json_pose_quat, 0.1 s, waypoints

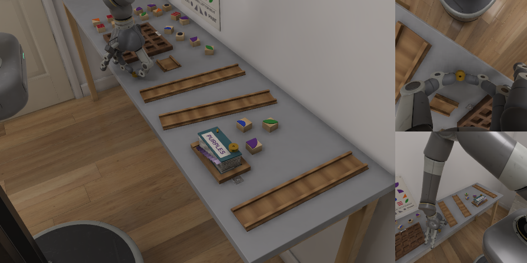R 455 305 23, 0 0 -100, -60 80 0, 17, tips 0 -23 158, 30 116 163, 0 17 160, -30 112 168. Camera 297 -844 723, 23 72 -66, 93 -36 -7
{"arm": {"position": [0.455, 0.305, 0.023], "rotation": [0.001, 0.316, -0.949, 0.000], "gripper": 0.017, "thumb": [0.000, -0.023, 0.158], "index": [0.030, 0.116, 0.163], "middle": [0.000, 0.017, 0.160], "ring": [-0.030, 0.112, 0.168]}}

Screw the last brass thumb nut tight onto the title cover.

{"arm": {"position": [0.461, 0.292, 0.073], "rotation": [0.001, 0.313, -0.950, 0.002], "gripper": 0.002, "thumb": [0.000, -0.008, 0.150], "index": [0.030, 0.106, 0.170], "middle": [0.000, -0.007, 0.146], "ring": [-0.030, 0.109, 0.169]}}
